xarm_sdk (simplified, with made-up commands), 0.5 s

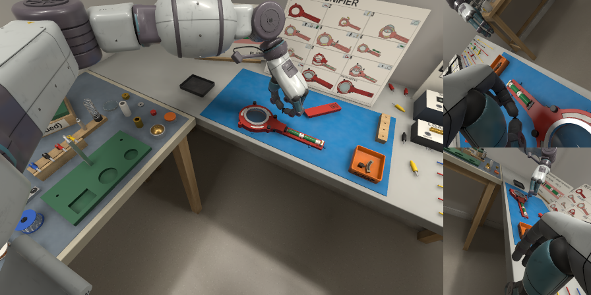R 541 -378 69, 1 20 -98, 39 90 18, 38, tips 21 29 153, 30 87 155, 6 87 154. L 722 80 56, 17 -6 -98, 35 94 0, 0, tips 25 -46 133, 27 -73 134, 9 -55 83. Base. Camera 207 34 501, 53 27 -80, 46 -89 0
right.set_servo_cartesian([540.7, -378.2, 68.7, 169.4, -3.9, 157.2])
right.set_gripper_position(270)
right.move_thumb(21.3, 28.8, 153.3)
right.move_index(29.6, 87.1, 154.8)
right.move_middle(5.7, 87.1, 154.5)
left.set_servo_cartesian([721.7, 80.1, 56.2, 179.7, 10.6, 159.5])
left.set_gripper_position(0)
left.move_thumb(24.6, -45.8, 132.7)
left.move_index(26.9, -73.1, 134.3)
left.move_middle(9.0, -55.0, 82.8)
base.move(0.0, 0.0, 0.0)

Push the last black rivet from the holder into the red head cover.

right.set_servo_cartesian([540.3, -378.2, 68.5, 169.5, -4.0, 157.2])
right.move_thumb(21.7, 29.4, 153.6)
right.move_index(29.6, 87.6, 154.8)
right.move_middle(5.7, 87.3, 154.5)
left.set_servo_cartesian([674.6, 166.3, 53.9, 179.9, 10.0, 152.0])
left.move_thumb(24.9, -47.6, 131.8)
left.move_index(26.8, -72.1, 133.8)
left.move_middle(9.0, -55.0, 82.6)
